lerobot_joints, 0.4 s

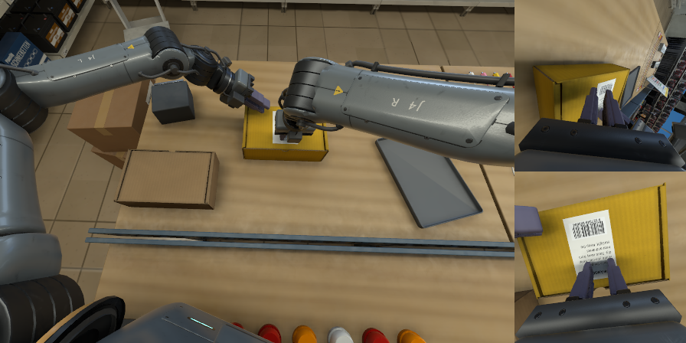R joints 120 -2 -126 89 -49 17 -16, 541 40 953, 23 8 -97, 31 -95 0, 28. L joints 93 51 -101 93 -35 23 -20, 598 140 975, 24 -73 -64, 19 -62 76, 14. Torso joints 358. Base. Camera 213 19 1466, 34 12 -93, 34 -94 0
{"right_j1.pos": 119.7, "right_j2.pos": -1.8, "right_j3.pos": -126.5, "right_j4.pos": 88.7, "right_j5.pos": -48.8, "right_j6.pos": 17.0, "right_j7.pos": -15.6, "right_grip.pos": 30, "left_j1.pos": 92.7, "left_j2.pos": 51.3, "left_j3.pos": -100.8, "left_j4.pos": 93.3, "left_j5.pos": -35.1, "left_j6.pos": 23.4, "left_j7.pos": -20.1, "left_grip.pos": 15, "t1.pos": 358.3, "forward.pos": 0.0, "left.pos": 0.0, "turn_left.pos": 0.0}

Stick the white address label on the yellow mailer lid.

{"right_j1.pos": 119.4, "right_j2.pos": -4.9, "right_j3.pos": -126.3, "right_j4.pos": 83.6, "right_j5.pos": -49.6, "right_j6.pos": 19.6, "right_j7.pos": -16.4, "right_grip.pos": 29, "left_j1.pos": 99.4, "left_j2.pos": 59.9, "left_j3.pos": -101.7, "left_j4.pos": 96.5, "left_j5.pos": -40.5, "left_j6.pos": 29.5, "left_j7.pos": -21.9, "left_grip.pos": 43, "t1.pos": 359.5, "forward.pos": 0.0, "left.pos": 0.0, "turn_left.pos": 0.0}
